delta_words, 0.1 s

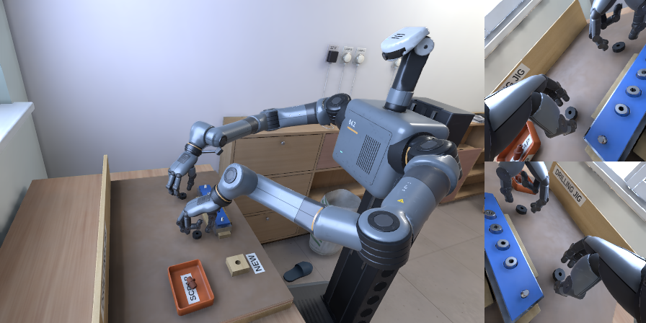R -151 560 810, 0 100 -1, -61 -1 -79, 41, tips 17 19 123, 26 76 124, 6 76 124, -13 40 67. L -68 559 619, 1 100 0, 100 -1 2, 42, tips 17 -18 123, 26 -77 124, 6 -76 124, -13 -40 67. Base. Camera 637, 5 46 89, 99 -12 0

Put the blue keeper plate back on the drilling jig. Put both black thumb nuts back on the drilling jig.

R left 1 down 11 away 1 close 7t500503500i500496500m500496500r500500501 L left 1 down 10 near 1 close 3t500497500i500502500m500501500r500500500 B500500500
